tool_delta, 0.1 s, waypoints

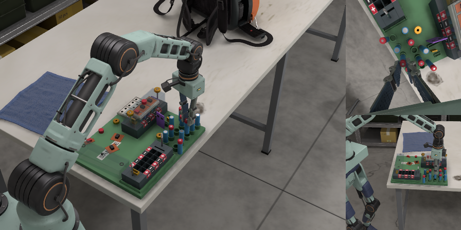R 50 1095 1235, 1 100 0, -67 1 74, 16. Base. Camera 2066, 0 66 75, 100 0 0

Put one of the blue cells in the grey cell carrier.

R501499470501501500495 B500500500
